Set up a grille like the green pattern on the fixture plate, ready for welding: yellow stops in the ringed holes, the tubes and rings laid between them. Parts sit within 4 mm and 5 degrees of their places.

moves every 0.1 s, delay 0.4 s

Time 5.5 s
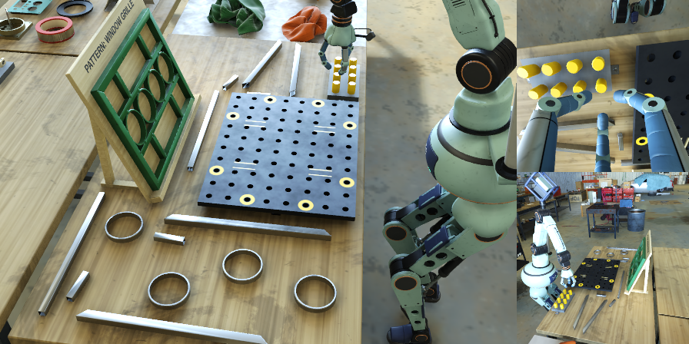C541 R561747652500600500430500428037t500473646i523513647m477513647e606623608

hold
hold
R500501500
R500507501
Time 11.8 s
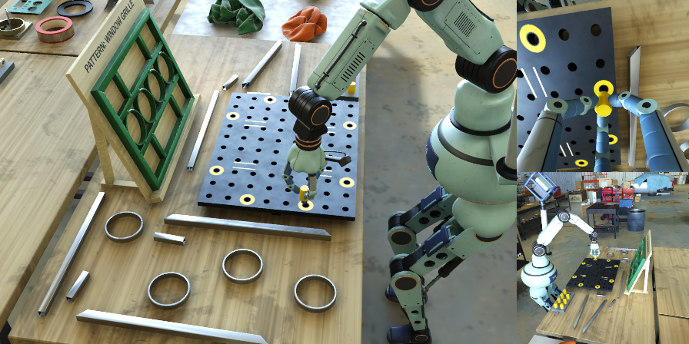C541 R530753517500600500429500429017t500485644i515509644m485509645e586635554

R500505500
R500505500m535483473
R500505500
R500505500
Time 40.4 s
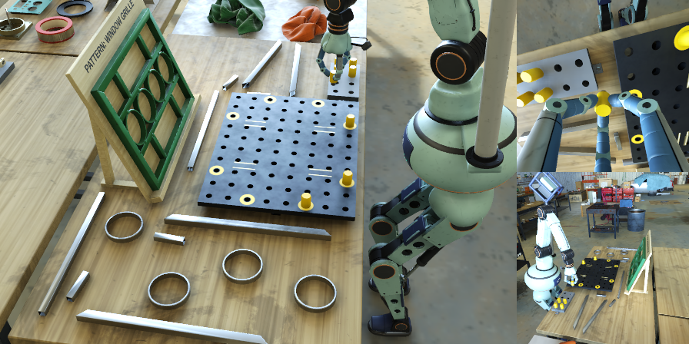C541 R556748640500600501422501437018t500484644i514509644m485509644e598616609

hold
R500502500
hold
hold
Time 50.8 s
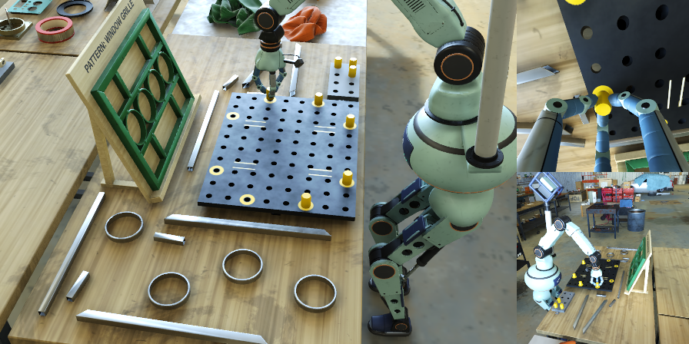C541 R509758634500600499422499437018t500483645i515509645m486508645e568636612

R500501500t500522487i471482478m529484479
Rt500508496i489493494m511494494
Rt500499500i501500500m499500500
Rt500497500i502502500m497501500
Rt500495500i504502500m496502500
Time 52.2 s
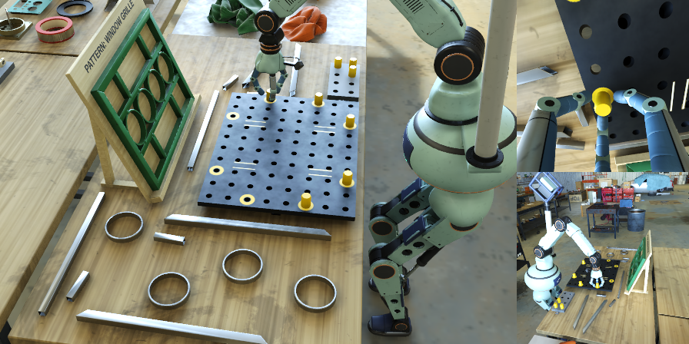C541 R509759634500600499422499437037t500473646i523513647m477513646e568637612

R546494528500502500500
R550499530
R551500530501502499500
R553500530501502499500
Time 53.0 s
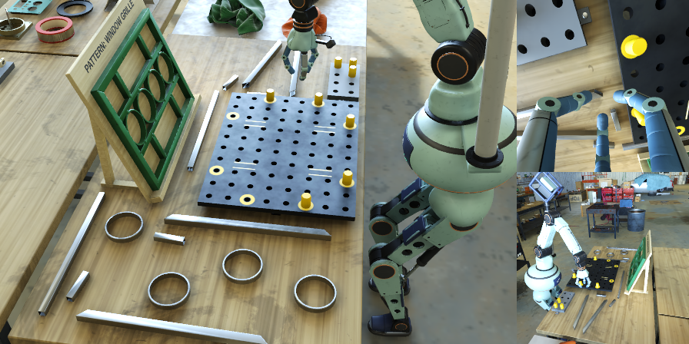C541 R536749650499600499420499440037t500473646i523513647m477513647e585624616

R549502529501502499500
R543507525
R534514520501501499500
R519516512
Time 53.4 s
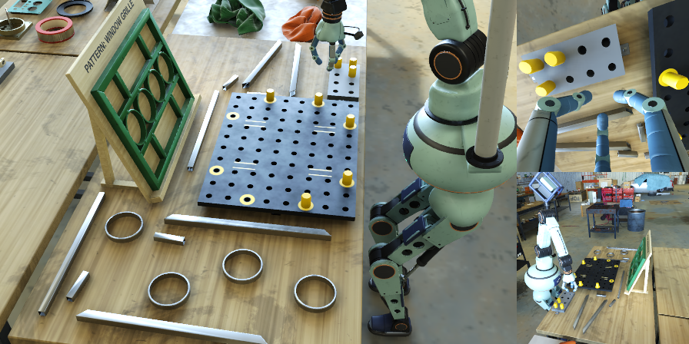C541 R558749664499600499419499442037t500473646i523513647m477513647e594621620

R507515504
R501509501
R499504500500500500500
hold
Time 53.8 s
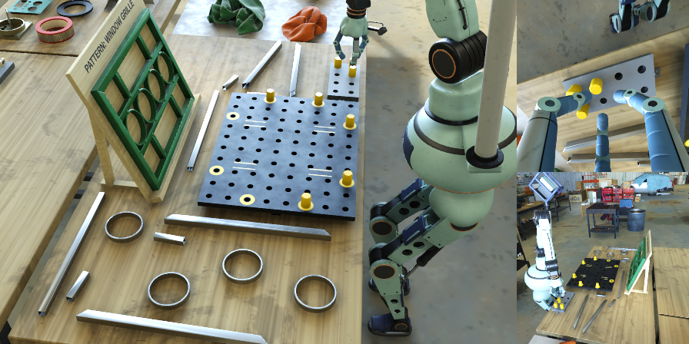C541 R577753675499600500417499444037t500473646i523513647m477513647e599621627

hold
R500506500
R500513500
R500516501
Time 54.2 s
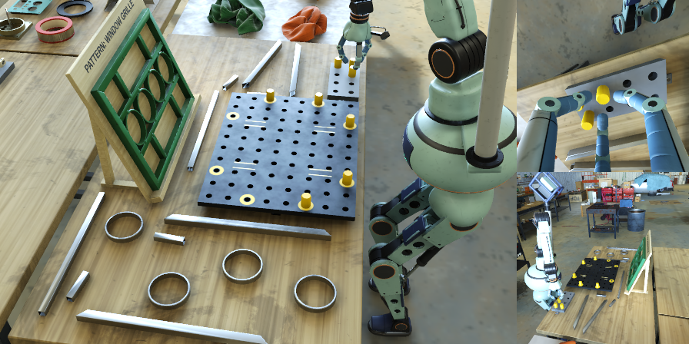C541 R579757676500600500417500444037t500473646i523513647m477513647e598623630

R499515501
R500509500
R500503500
hold
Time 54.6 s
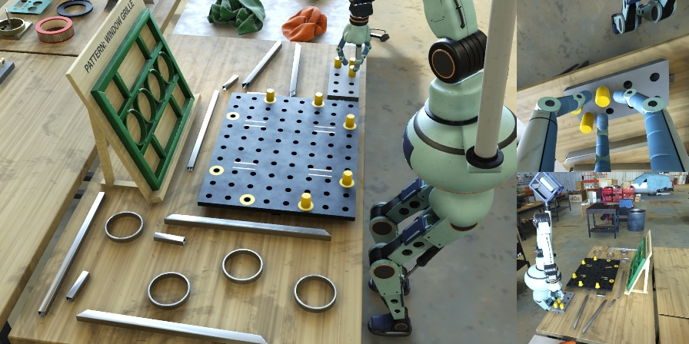C541 R579760676500600500417500444037t500473646i523513647m477513647e597625632

hold
Rt500511501i490494500m510494500
hold
Rt500503499i495497498m505498498
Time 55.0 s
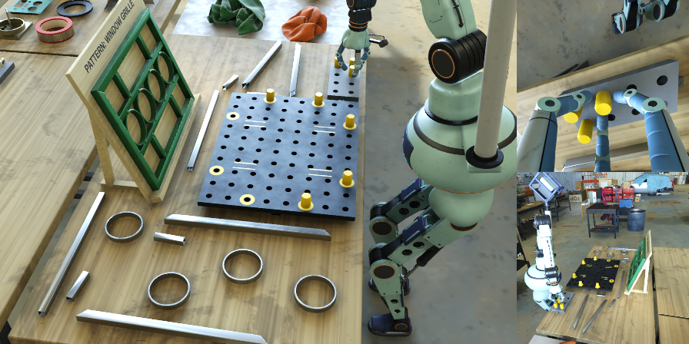C541 R578764676500600500417500444037t500473646i523513647m477513647e596627634

Rt500513493i482490490m518490490
Rt500517491i478487486m522488487
Rt500523488i473484482m527484482
R500495500t500530481i465480471m535479471
R500487500t500530480i464480469m535479469
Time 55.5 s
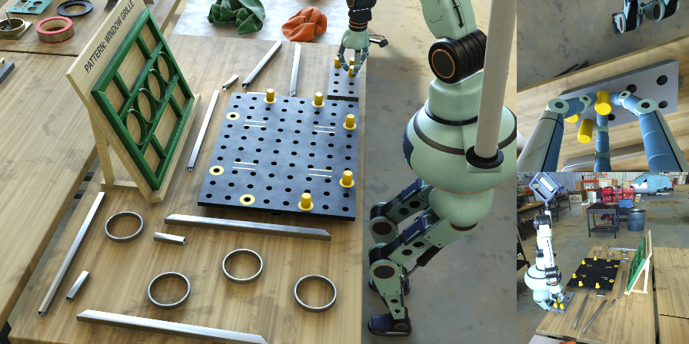C541 R578764676500600500417500444022t500481647i517510647m483509647e596627634

R500477500t500529481i465480471m535479471
R500467500i466480472m534479471
R496463497t500528482
R488464492
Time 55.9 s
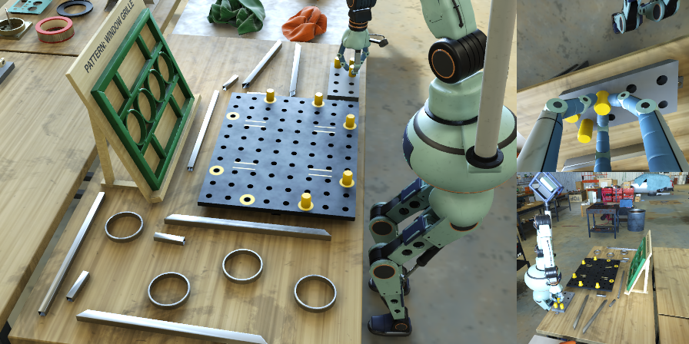C541 R578763676500600500417500444018t500483646i514508645m485509645e596626634

R474473484
R459486475
R450497469
R448501467
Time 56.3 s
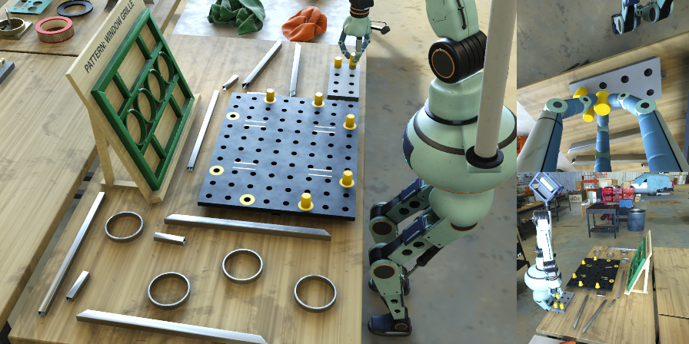C541 R577748675500600500417500444018t500483645i514508645m485509645e602619623

R447501466
R447500466
R447500467
R447500467
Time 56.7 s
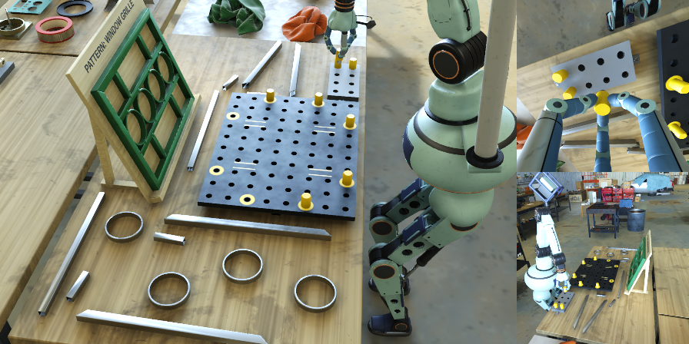C541 R562743666500600500417500444018t500483645i514508645m485509645e599618617

R447501467
R448501467
R448501467
R447500467m533478471
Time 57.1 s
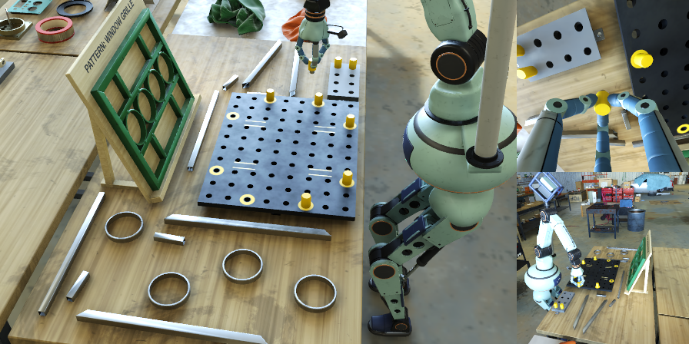C541 R539743651500600500417501444018t500483645i514508645m485509645e590621613

R447500467
R448500467
R448501467
R449502468
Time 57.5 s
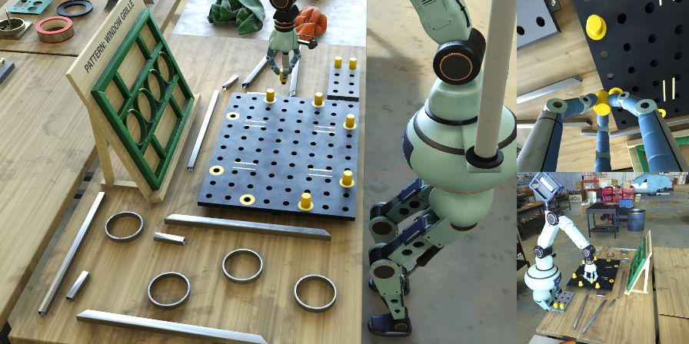C541 R514743634500600500417500444018t500483645i514508645m485509645e576629609

R458508474
R474519484
R487523492
R495521497
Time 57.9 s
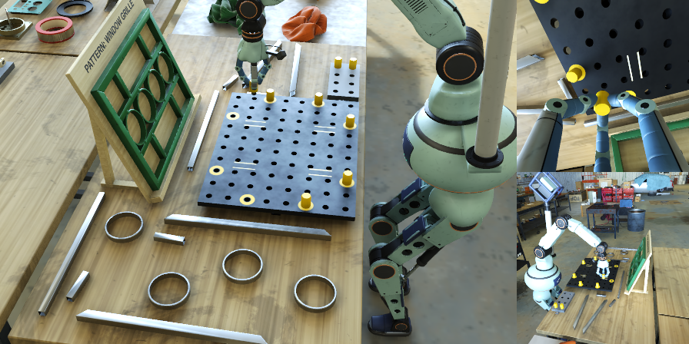C541 R491743620500600500417500444018t500483645i514508645m485508645e563640604

R500514500
hold
hold
Ri467479473m533478471
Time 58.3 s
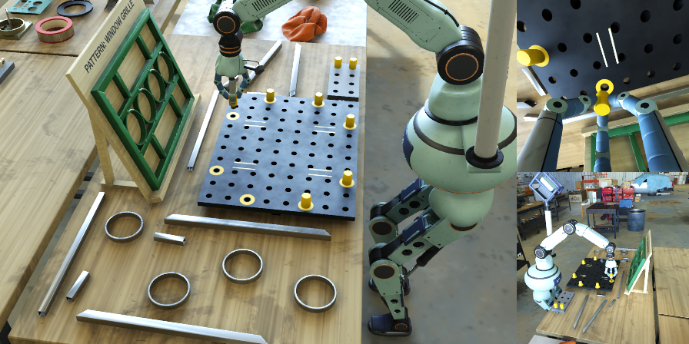C541 R480751613500600500417500444018t500483645i514508645m485508645e556648602

hold
R500500499
R500502498501500501500
R500504498
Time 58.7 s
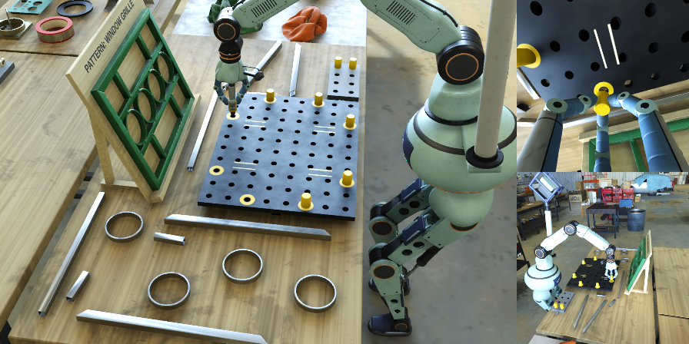C541 R481753613500600500417500444018t500483645i514508645m485508645e556648603

R500505499
R500505500t500528483i468480473m533478472
R500505500
R500505500
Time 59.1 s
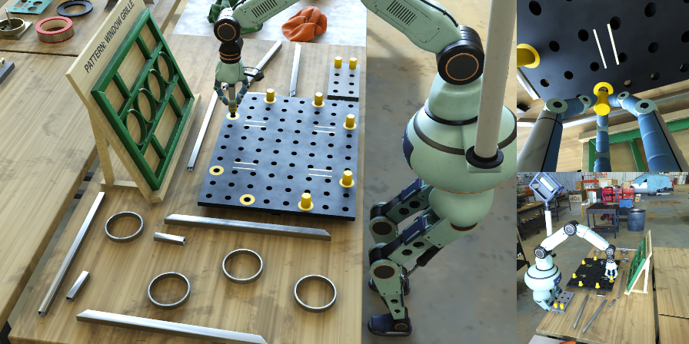C541 R481754613499600500417499444018t500483645i514508645m485508645e556648602

R500506500
R500505500
R500505500t500527483i469480474m532478473
R500504500
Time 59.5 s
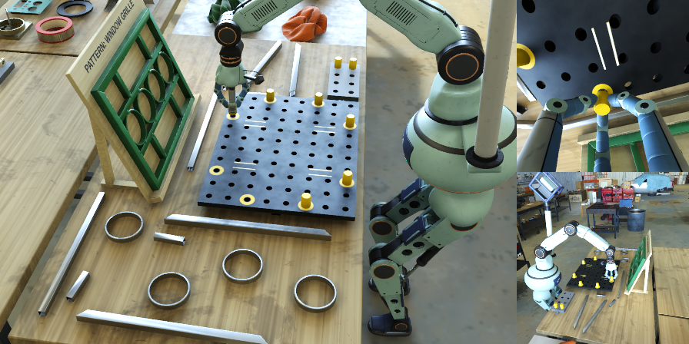C541 R481756612499600501417499444018t500483645i514508645m485508645e555649602

hold
hold
Rt500515493i483489490m518487489
Rt500499500i499500500m501500500
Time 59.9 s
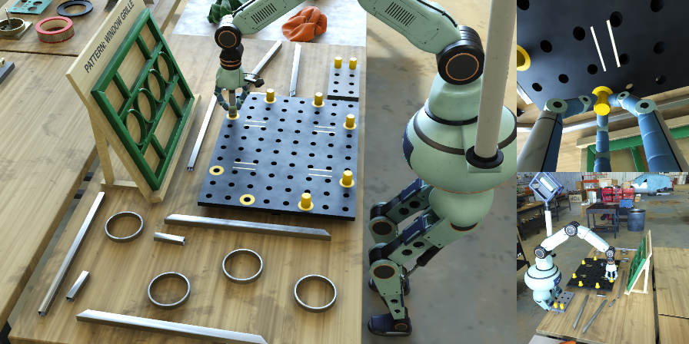C541 R481759612499600501417499444018t500483645i514508645m485508645e554650602

Rt500498500i502501500m498501500
Rt500496500i503502500m497502500
Rt500494500i507504500m494503500
Rt500492500i508505500m493504500
Rt500495501i506504501m495503501
hold
R500495500
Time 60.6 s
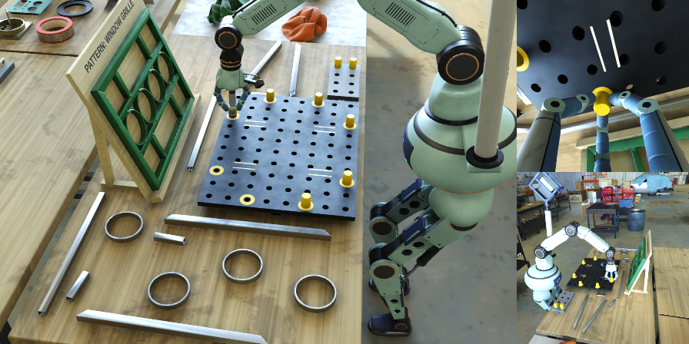C541 R481759612499600501417499444026t500478646i518510646m481510646e554650602

R501487501
R508481507
R521478518
R533482528
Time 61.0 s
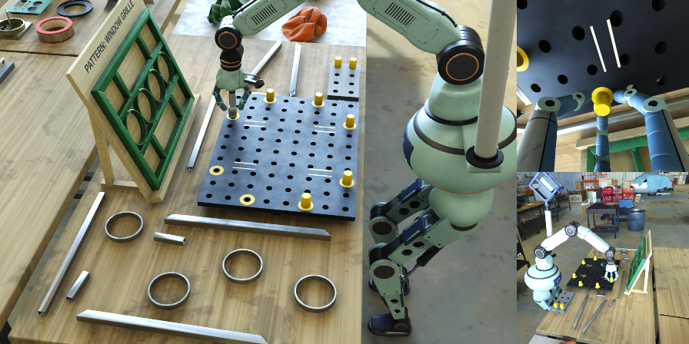C541 R481759612499600501417499444038t500473647i523514647m476513647e554650602

R542490537
R546497541
R547500542
R548501542
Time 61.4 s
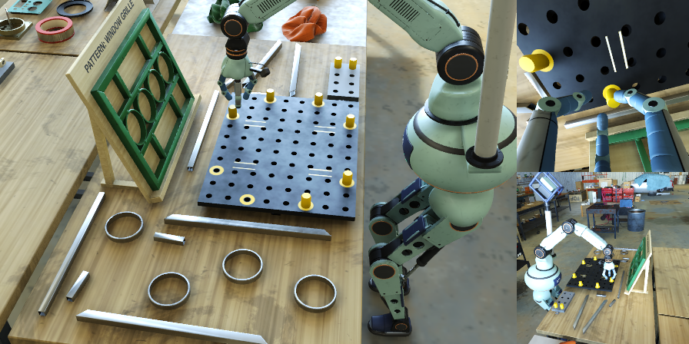C541 R487751618498600501417499444038t500473647i524514647m476513647e559644604

R547500541
R548500542
R547500541
R547500541500500499500
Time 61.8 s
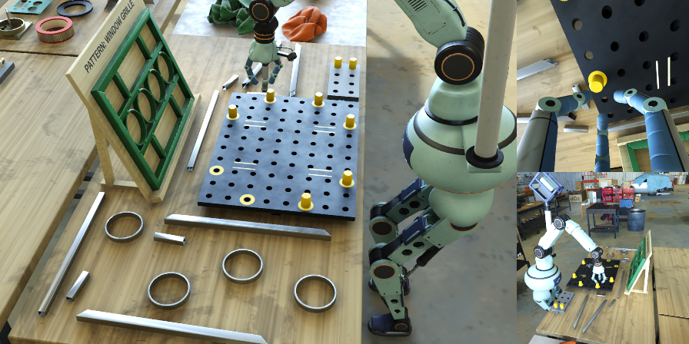C541 R509750638498600500417499444038t500473647i524514647m476513647e573632612

R547500541
R548501542
R548500543
R548500542
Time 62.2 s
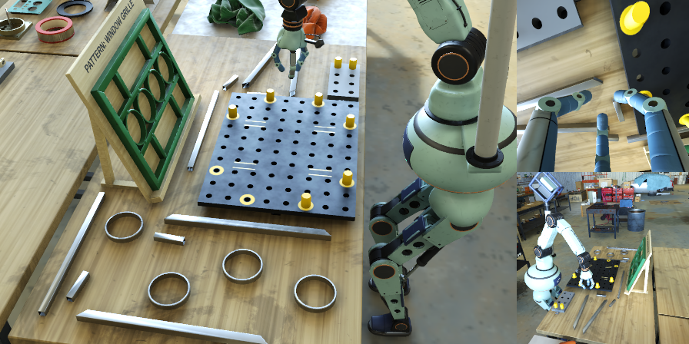C541 R527750654498600500417499444038t500473647i524514647m476513647e580628617

R548500542500501499500
R545504539
R538511533
R527516524
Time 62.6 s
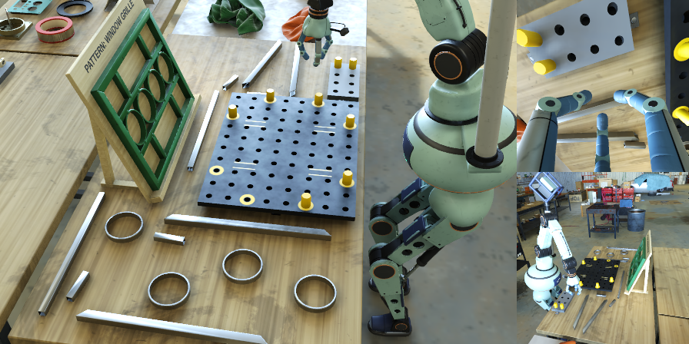C541 R551750674498600500417499444038t500473647i524514647m476513647e590626626

R513517512
R503513504
R500506501
hold
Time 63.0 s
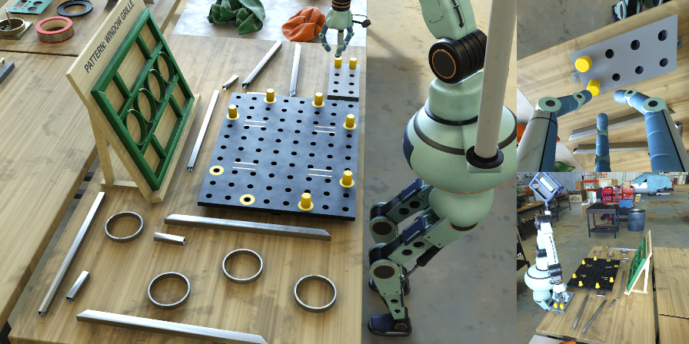C541 R567754689499600499417499445038t500473647i524514647m476513647e595628636

hold
R500506500
R499513500500499500500
R499516500
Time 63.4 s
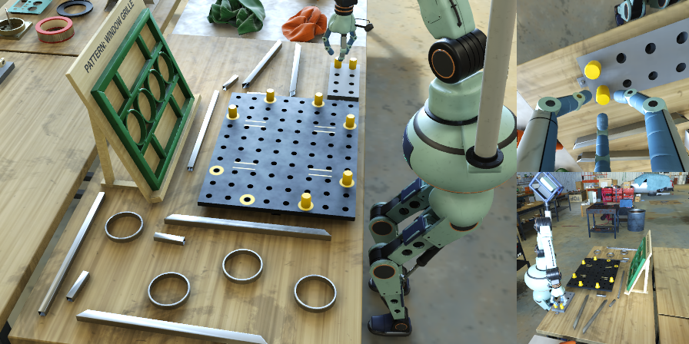C541 R568757690499600500417499445038t500473647i524514647m476513647e594630638

R500514500501499499500
R500508500
hold
hold
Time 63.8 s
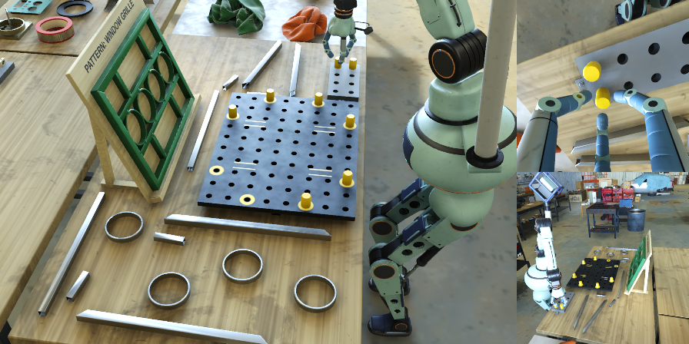C541 R568761690499600500417499444038t500473647i524514647m476513647e593631639

hold
Rt500512500i490494500m510495500
Rt500509497i490494496m511494496
Rt500504500i496498500m504498500
Rt500504500i496498500m502499500
Rt500512496i487492494m513493494
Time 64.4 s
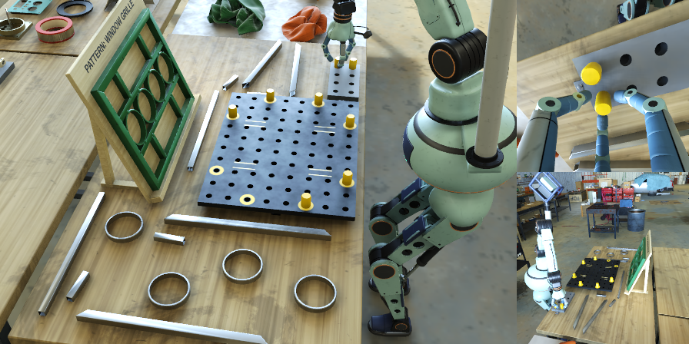C541 R568764690500600501418501443038t500473647i523514647m476513647e591633641

Rt500524487i471483480m529484480
Rt500526483i468481474m533481474
Rt500523486i471483478m529483478
R500495500t500521487i473484479m528483479
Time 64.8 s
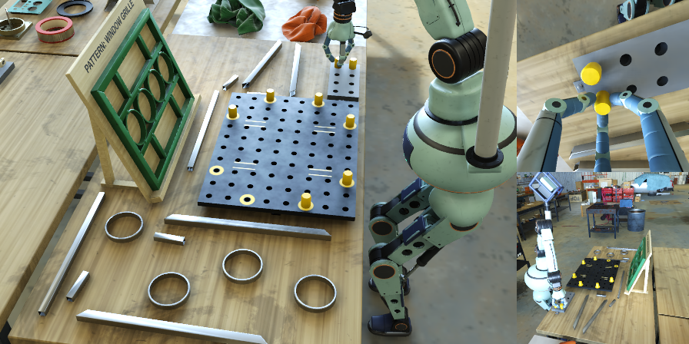C541 R568764690500600501418501443023t500481647i517510647m483510646e591633641

R500488500
R500478499
R499466498t500522487i472484479m529482478
R492467488t500526484i468481474m533480473
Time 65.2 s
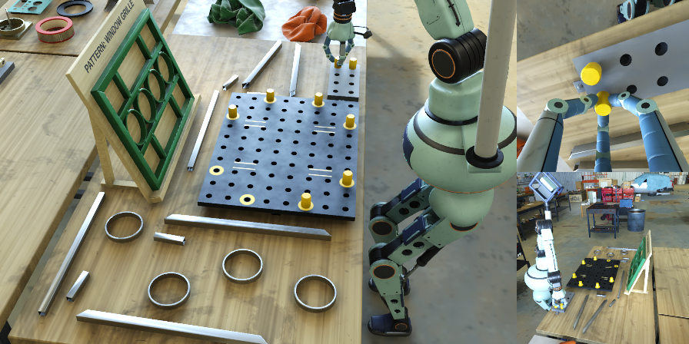C541 R568763690500600501418500443018t500484645i515509645m485509645e592633640

R480476472t500528482i466480471m535479470
R471488459
R466495453m534479471
R465499450
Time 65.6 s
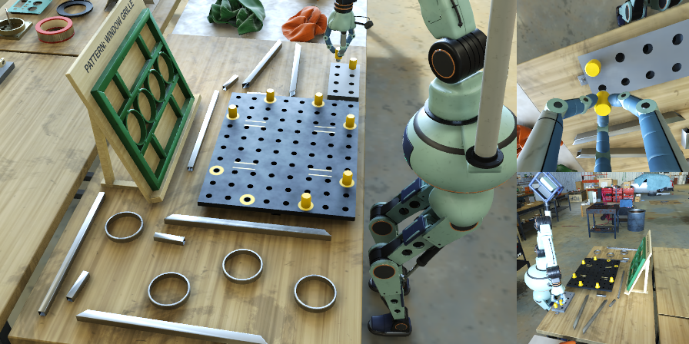C541 R566751688500600501418500443018t500483645i514509645m485509645e595627633

R465500449i467481472
R465500450
R465499451
R465500450
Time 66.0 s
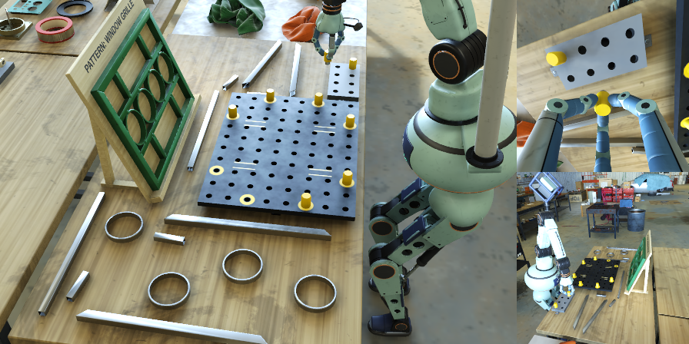C541 R553748668500600501418501443018t500484645i514509645m485509645e592623622

R465500451
R465500450
R465500451
R464500450
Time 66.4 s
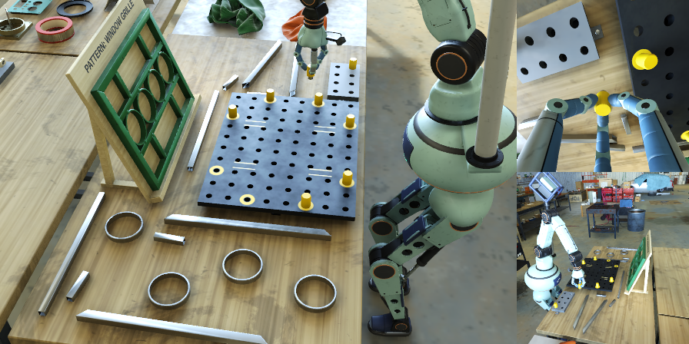C541 R539748649500600501418501443018t500484645i514509645m485509645e588622615

R464499450
R465500450
R464500450
R465500451
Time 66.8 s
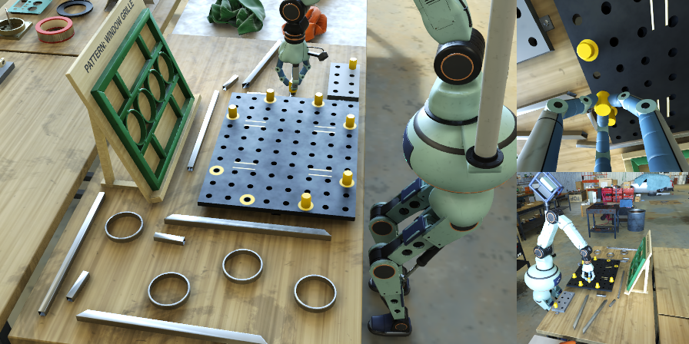C541 R522748624500600501418501443018t500484645i514509645m485509645e581624605

R464499450
R465500451
R465500450
R465500450
